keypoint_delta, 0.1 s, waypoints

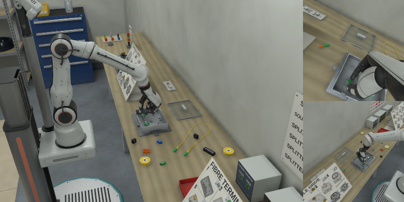R -72 896 1494, -42 90 10, 90 40 17, 4, tips 21 47 178, 23 83 177, 9 63 94, -14 59 84, -31 58 76. Base. Camera 952, -2 48 88, 100 4 0

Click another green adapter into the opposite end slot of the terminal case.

R503484494504502499496498498t500500500i500501500m500500500r500500500l501500500 B500500500
